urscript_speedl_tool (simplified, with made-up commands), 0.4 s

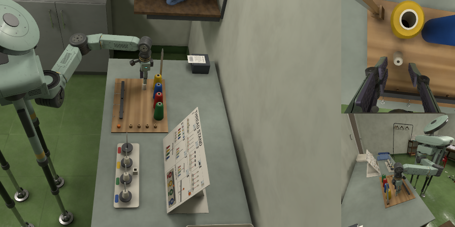R -51 1294 1422, 0 100 0, 20 0 -98, 42. Base. Camera 2187, 6 74 66, 100 -8 0

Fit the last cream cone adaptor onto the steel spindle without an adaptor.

speedl(in_tool([0.003, 0.000, 0.034, 0.00, 0.00, 0.00]), a=5)
rq_move(175)
set_base([0.000, 0.000, 0.000])
